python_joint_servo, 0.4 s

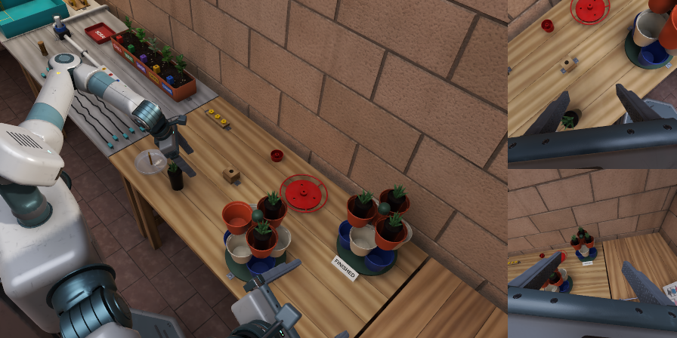R joints 14 86 54 125 104 -96 -133, 409 -472 659, 80 18 -57, 2 -96 -29, 128. L joints 84 66 -91 137 -116 71 51, 514 271 242, 38 -16 -91, -40 -92 0, 98. Torso joints 768. Base. Camera 152 -647 1340, 37 53 -76, 84 -55 2
right.servo_j([0.242, 1.499, 0.942, 2.187, 1.812, -1.682, -2.317])
right.gripper.move(0.128)
left.servo_j([1.461, 1.159, -1.594, 2.383, -2.017, 1.234, 0.885])
left.gripper.move(0.098)
torso.move(0.768)
base.move(0.000, 0.000, 0.000)

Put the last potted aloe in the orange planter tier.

right.servo_j([0.241, 1.500, 0.941, 2.186, 1.811, -1.681, -2.317])
left.servo_j([1.339, 1.396, -1.633, 2.378, -2.089, 1.099, 0.775])
